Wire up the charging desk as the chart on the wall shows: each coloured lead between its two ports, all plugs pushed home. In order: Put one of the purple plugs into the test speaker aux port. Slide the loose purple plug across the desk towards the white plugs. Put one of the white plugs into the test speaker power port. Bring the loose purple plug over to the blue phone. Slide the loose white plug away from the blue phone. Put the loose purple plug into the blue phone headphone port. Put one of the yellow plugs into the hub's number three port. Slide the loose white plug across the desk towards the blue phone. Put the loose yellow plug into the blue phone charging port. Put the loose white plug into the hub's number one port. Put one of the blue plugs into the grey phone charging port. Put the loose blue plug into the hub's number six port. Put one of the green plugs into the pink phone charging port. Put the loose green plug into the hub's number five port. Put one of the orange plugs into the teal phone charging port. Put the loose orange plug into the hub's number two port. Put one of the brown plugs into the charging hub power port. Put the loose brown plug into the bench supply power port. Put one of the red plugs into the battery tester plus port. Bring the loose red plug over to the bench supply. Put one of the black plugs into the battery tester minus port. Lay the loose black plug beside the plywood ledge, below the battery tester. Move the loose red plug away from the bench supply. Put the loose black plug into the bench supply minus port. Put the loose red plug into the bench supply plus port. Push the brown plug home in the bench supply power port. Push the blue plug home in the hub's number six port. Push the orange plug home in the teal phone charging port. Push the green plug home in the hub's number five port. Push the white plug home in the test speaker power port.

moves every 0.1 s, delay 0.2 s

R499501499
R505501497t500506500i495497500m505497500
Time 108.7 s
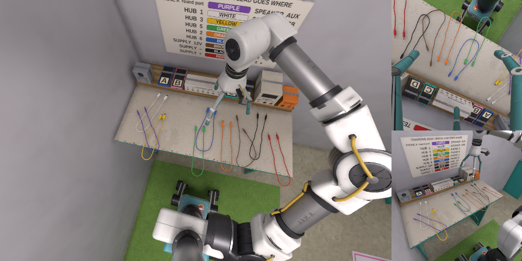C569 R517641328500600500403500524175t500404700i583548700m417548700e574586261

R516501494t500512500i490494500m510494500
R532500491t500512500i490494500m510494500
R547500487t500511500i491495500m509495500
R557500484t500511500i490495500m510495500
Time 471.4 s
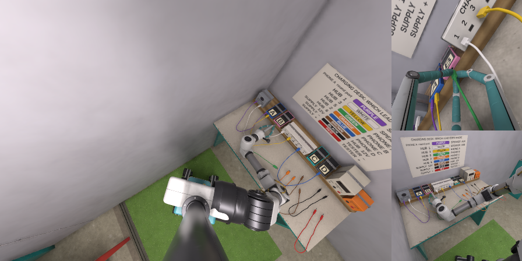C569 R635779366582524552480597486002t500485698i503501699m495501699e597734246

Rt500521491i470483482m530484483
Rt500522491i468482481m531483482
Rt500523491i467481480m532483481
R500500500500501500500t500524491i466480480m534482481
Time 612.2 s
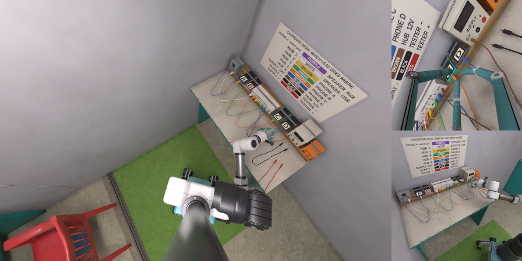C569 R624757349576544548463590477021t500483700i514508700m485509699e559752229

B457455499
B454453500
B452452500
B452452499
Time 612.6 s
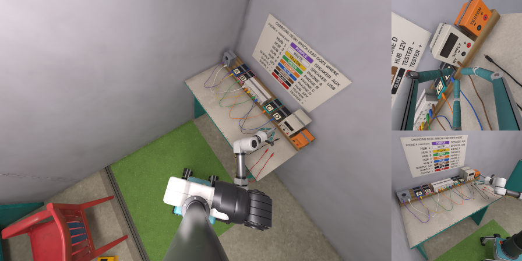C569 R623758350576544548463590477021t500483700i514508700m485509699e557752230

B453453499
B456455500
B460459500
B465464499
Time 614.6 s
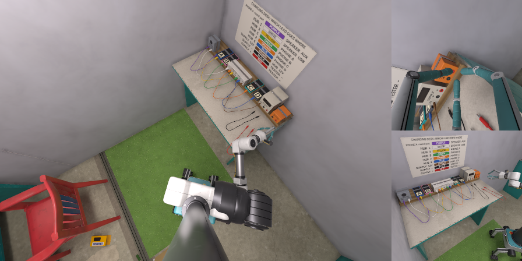C569 R620758351576544548463590477021t500483700i514508700m485509699e553752232

R479504496496495504500
R466506493494491507500
R456508491492488509500
R450510490490486511500
R447511489490486511500
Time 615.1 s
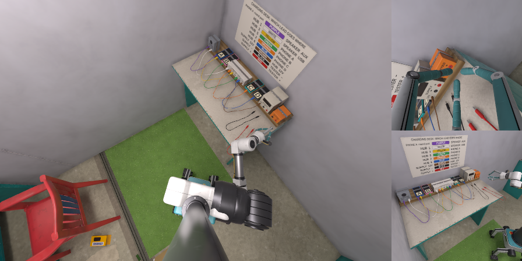C569 R613759350570550551460587470021t500483700i514508700m485509699e552752228

R447511489490486511500e496499489
R450511490490486511500e496499491
R458509492491488509500
R468507494493491507500
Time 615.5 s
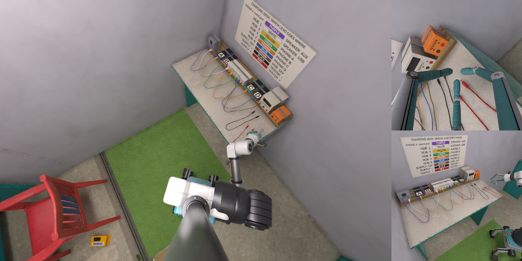C569 R594763347555564554456577454021t500483700i514508700m485509699e549752224

R480505497
R490503499498498503500
hold
hold
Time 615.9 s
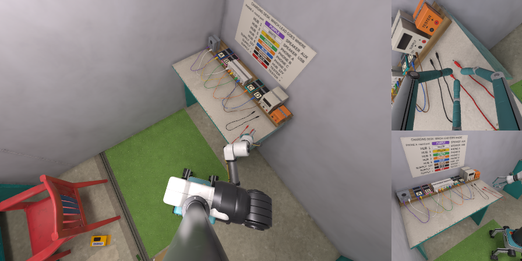C569 R584766345545571554455570445021t500483700i514508700m485509699e549752224

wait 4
R500501501
hold
hold
hold
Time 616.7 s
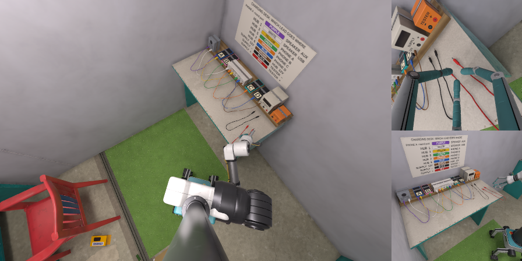C569 R584766345544572554455569444021t500483700i514508700m485509699e549752224

hold
R504506507501500498500
R509513514503501497500
R516522523505503496500
R521528529506504495500
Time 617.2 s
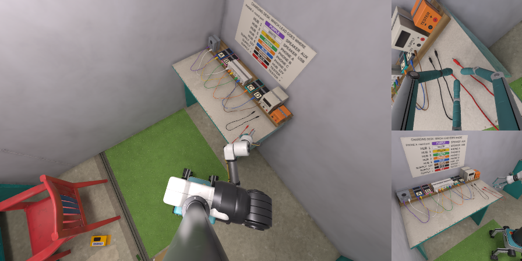C568 R585767346544571555455570444021t500483700i514508700m485509699e550752225

R524532532505503495500e506501513
R523534531504502496500
R517533523
R510529514
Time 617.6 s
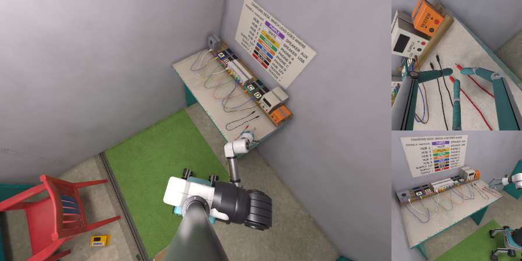C569 R592775355550566556457575450021t500483700i514508700m485509699e551752229

R504522505
R501514501t500503500i497498500m502498500
R499508500t500506500i495497500m504497500
R499505500
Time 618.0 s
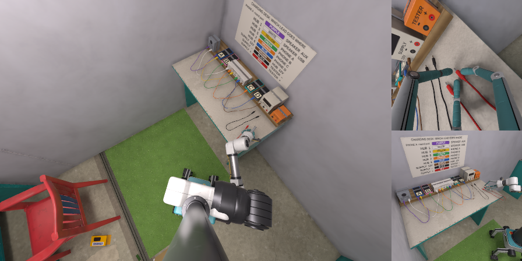C569 R596784360551564557458577452021t500483700i514508700m485509699e551752230

R499504500t500504500i496499500m504499500
R499504500t500503499i496499499m504499499
Ri495499498
hold
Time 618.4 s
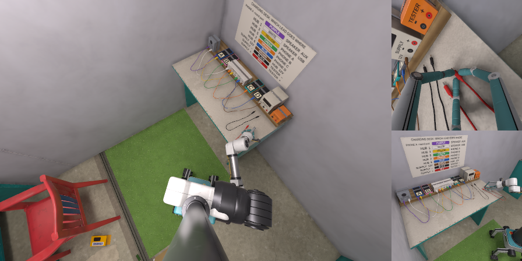C569 R596785360551564557458577452009t500490700i510504700m489504699e551752230

R499501500
R499499500i496500499
R499495500
R499491500
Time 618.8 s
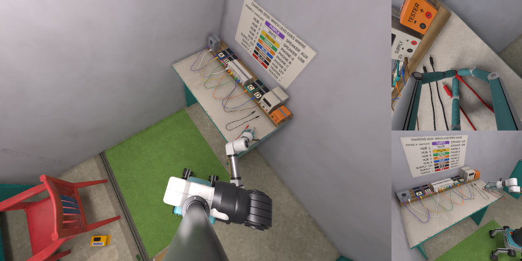C569 R596786360551564557458577452007t500491699i510503699m489503699e552752230

R499485500
R499482500
R499486501
hold
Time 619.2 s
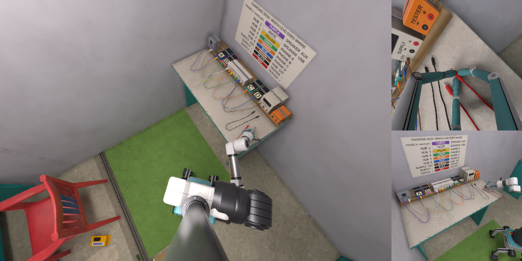C569 R596782360551564557458577452008t500491699i509504699m489505699e552752230

hold
R499500500
hold
hold
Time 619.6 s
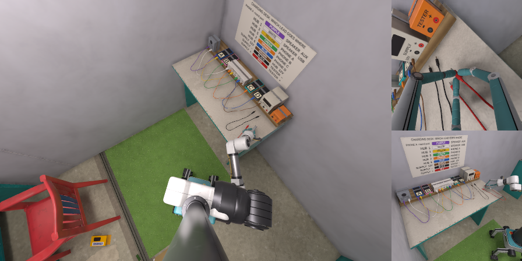C569 R596779360551564557458577452008t500491699i509504699m489505699e553752231

R499488500e501500501
R499475500
R499456500
R500445501
R503437504498496501500e520497527
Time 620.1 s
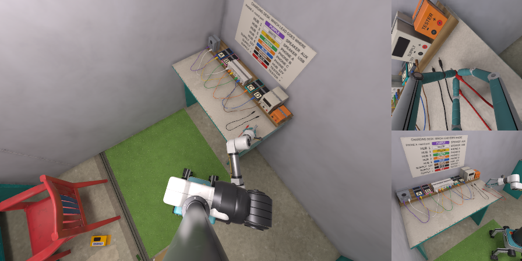C569 R596772360551564557458577452008t500491699i509504699m489505699e553752233

R508437510495491502500e530494536
R520448523493486504500e542488545
R531463536492483504500e551481551
R540475546492482505500e565472550
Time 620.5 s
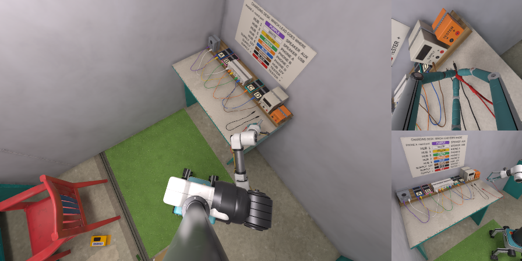C569 R598752363545567559460574446008t500491699i509504699m489505699e560751244

R543481551492482505500e574462545
R545483551492482505500e584450538
R547485550492483505500e586438531
R550490545492483505500e581433524
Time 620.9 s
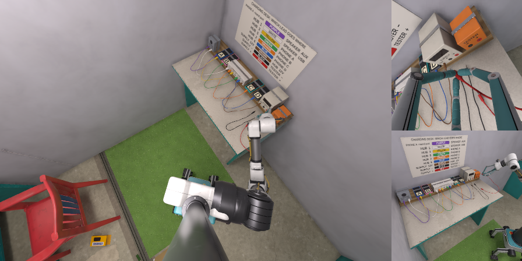C569 R611746379529575559470566431008t500491699i509504699m489505699e582740260

R550495537493484504500e566436519
R537499523495489503500e543455511
R520500510498494502500
hold
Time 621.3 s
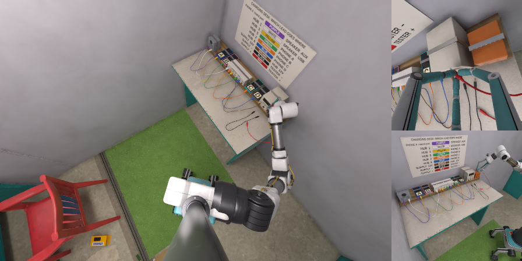C569 R625744393515581556480558421008t500491699i509504699m489505699e603720268

hold
hold
hold
hold
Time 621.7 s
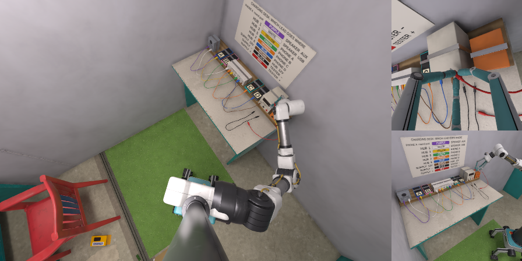C569 R627744393513582556481558421008t500491699i509504699m489505699e605718268

hold
R498500499
hold
hold
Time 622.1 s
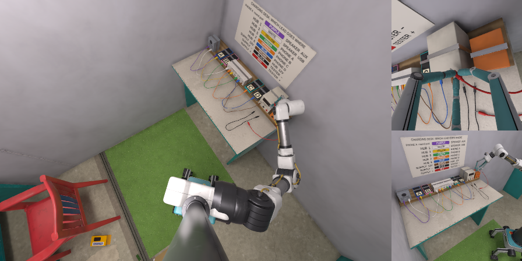C569 R626744393514582556481558421008t500491699i509504699m489505699e605718268

R500504498499501500500
R501508498498501500500
R502511499497501501500
R501511500
Rt500499500i498501499m503500499
R499504499499501500500t500497500i500502500m501501500
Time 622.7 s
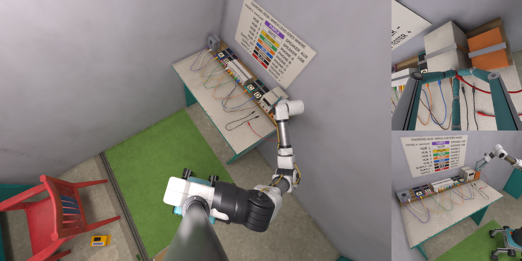C569 R627746393514583554480556420008t500491699i509504699m489505699e605718269

Rt500496501i502503501m499502501
Rt500496501i502503501
R497502498i502502501
R497502497501500499500t500498500
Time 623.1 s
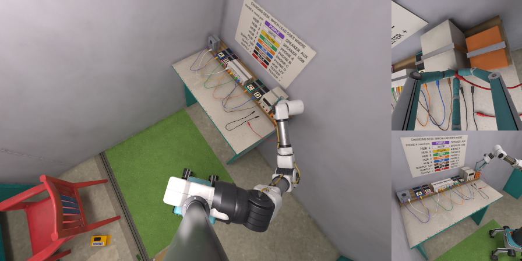C569 R628747393514584553479555419012t500488699i511506699m489506700e604718269

R497504496506499498500m500500499e507502479
R498505496512499497500e511503466
R498506495516499496500e509507457
R497506495518499496500t500501500e504511456
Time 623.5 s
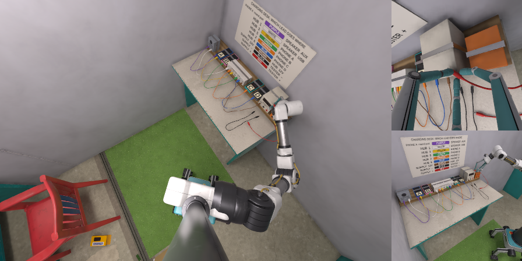C569 R627748392515582556480558421015t500485700i512507700m489507699e606719264

R498506496519499495500t500502500e502510457
R498506497519499495500e502508458
R498506498519498495500
R498506498518498496500t500503499
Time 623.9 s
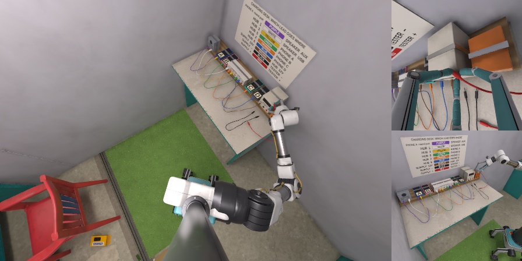C569 R627749393518568571484573434016t500485700i512507700m488507699e606723251

R497505498514499497500
hold
R498502499503500499500t500503499
hold
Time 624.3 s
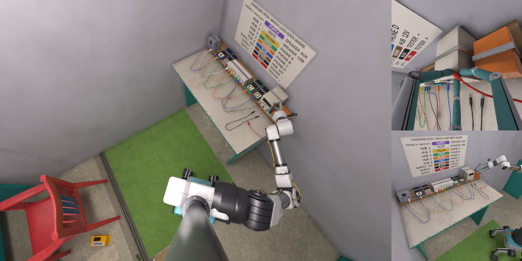C569 R627750393519553583488585448015t500486700i512507700m488507699e603727244

R499501500
hold
Rt500503500
Re514487495
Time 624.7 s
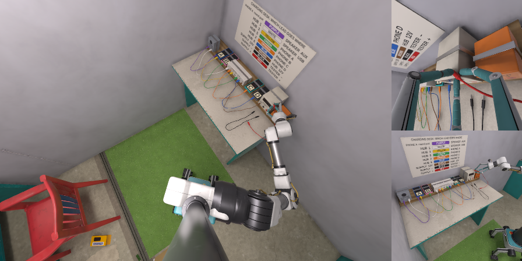C569 R627750393519552583488586450015t500486699i512507700m488507699e603727244

Re524477493
Rt500503499e531468493
R499501500t500503499e532464494
Rt500503499e531463495
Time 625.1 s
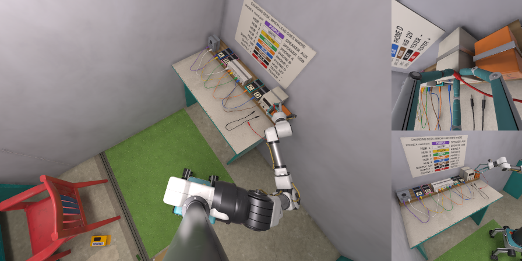C569 R627749393519552583488586450014t500486700i512507700m488507699e608723243

R499501499502500500500t500502499i495497499m503499500e525469494
R499503498506500499500t500501500m504498501
R498503497512499497500i495497500
R497504497515499496500t500501500i499500500m504497500
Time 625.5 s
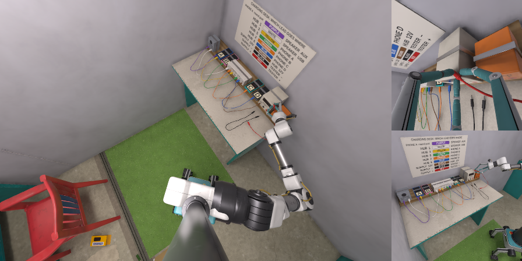C569 R627749393520551584488586451011t500487699i510506700m490506699e615714242

R497504497517499496500t500504499i496498499m505497498
R498504497517500496500t500509497i489494495m511494495
R498504496516500496500t500513495i484491493m515491493
Rt500513495i484490492m516490492
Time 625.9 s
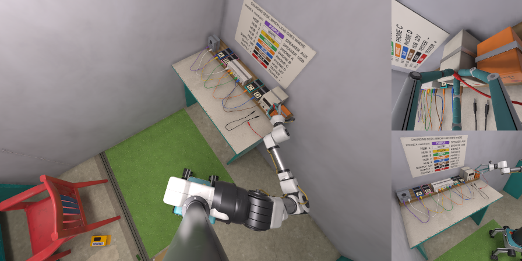C568 R627749393520536591492593465009t500487700i509505700m492505700e605726237

R496502496506502498500t500513495i483490492m517490492
R488498492502505499500
R478498486501510500500
R470499480501516500500m516489492
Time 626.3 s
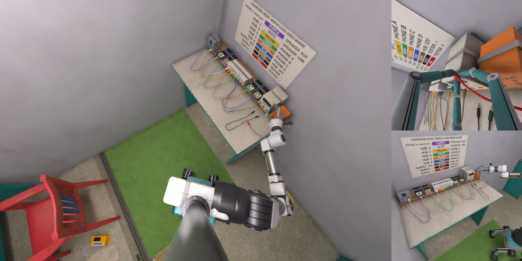C568 R626749392522525594494597476006t500489699i507504699m493505699e595734234

R471503475500520500500
R483509472500524500500e422536499
R497513470500525499500e423529503
R508518469500525500500e426523507
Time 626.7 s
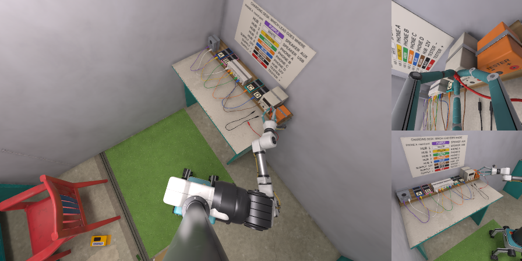C568 R619750385538525589490597477006t500489699i507504699m493505699e575746233

R513521470500525499500e433516512
R512526475500525500500e438511518
R509532481500525500500e445506526
R503537491500525500500e454502534
